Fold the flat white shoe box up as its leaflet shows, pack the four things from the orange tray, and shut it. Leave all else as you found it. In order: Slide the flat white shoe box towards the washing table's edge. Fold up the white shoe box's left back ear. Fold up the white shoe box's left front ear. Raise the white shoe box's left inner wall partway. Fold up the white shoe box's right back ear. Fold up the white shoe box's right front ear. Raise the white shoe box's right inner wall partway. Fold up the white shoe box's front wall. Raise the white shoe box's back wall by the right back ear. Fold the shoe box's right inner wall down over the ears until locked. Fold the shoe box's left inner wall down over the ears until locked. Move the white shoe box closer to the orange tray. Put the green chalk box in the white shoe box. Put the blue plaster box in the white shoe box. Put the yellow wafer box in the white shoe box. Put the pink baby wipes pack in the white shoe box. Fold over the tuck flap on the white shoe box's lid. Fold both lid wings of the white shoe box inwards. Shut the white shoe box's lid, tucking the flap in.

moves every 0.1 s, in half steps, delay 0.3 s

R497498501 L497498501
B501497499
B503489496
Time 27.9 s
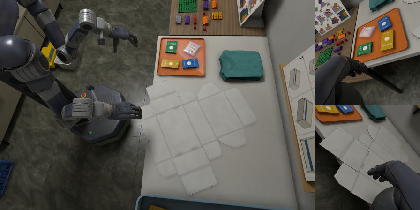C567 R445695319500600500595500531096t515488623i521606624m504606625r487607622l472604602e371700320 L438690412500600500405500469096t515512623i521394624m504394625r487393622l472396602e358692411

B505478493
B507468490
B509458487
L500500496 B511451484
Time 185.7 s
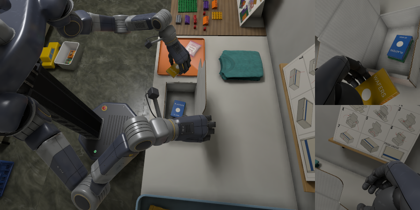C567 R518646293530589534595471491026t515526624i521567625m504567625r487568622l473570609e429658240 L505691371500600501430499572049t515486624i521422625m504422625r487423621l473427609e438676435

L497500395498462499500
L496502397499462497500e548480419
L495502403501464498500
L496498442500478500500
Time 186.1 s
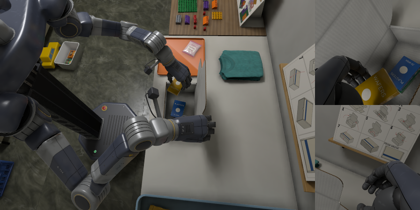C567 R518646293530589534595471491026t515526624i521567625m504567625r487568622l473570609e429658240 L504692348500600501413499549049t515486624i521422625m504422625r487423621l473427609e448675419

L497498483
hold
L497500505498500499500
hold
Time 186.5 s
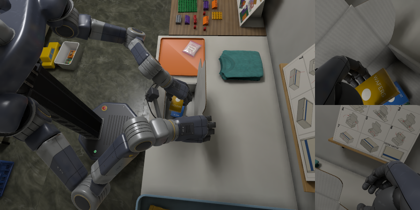C567 R518646293530589534595471491026t515526624i521567625m504567625r487568622l473570609e429658240 L504692332500600501405499530049t515486624i521422625m504422625r487423621l473427609e454672408

L498504499
L502536501
L503570504
L504584506
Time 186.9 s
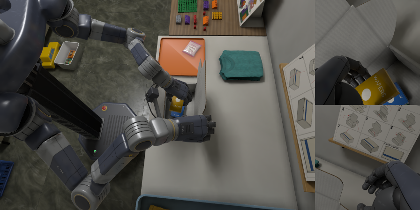C567 R518646293530589534595471491026t515526624i521567625m504567625r487568622l473570609e429658240 L504693332500600500404500530049t515486624i521422625m504422625r487423621l473427609e453672408

L503580504e476528508
L501562503
L499540502t499483498i500510499m500506499r500502500
L499520502t500494500i500503500m500502500r500501500
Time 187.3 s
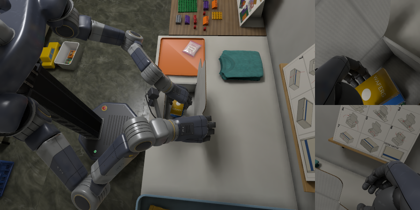C567 R518646293530589534595471491026t515526624i521567625m504567625r487568622l473570609e429658240 L505707332500600501405500530049t515486624i521422625m504422625r487423621l473427609e448679409

Lt500501500i500499500m500499500r500499500l500499500
Lt500502500i500498500m500498500r500498500l500497500
Lt500502500i500496500m500496500r500496500l500496500
Lt500503500i500496500m500496500r500495500l500495500
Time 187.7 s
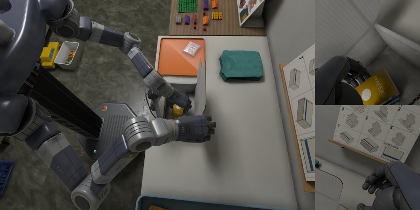C567 R518646293530589534595471491026t515526624i521567625m504567625r487568622l473570609e429658240 L505715332500600500405500530051t515488625i521422626m504422625r487422622l473427609e446681410

Lt500505500i500494500m500494500r500493500l500488500
L497498501t500503500l500489500
Lt500501500
hold
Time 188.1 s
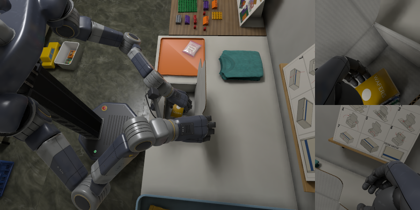C567 R518646293530589534595471491026t515526624i521567625m504567625r487568622l473570609e429658240 L505715332500600500405500530060t515492624i521417626m504417625r487416622l472419610e446681410

L497492501
L497454501
L495414502
L493398505e535458497
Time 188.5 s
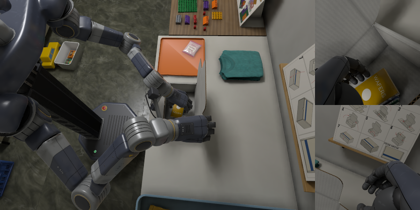C567 R518646293530589534595471491026t515526624i521567625m504567625r487568622l473570609e429658240 L505715332500600500405500530064t515493624i521414626m504414625r487414622l472412609e446681410

L495404515t500504500i500496500m500496500r500496500l500496499e533456505
L498430548500502500500t500512500i500487500m500487500r500488500l500489496
L497462581t500514500m500486500r500488500
L499484600500502500500r500490500l500492497
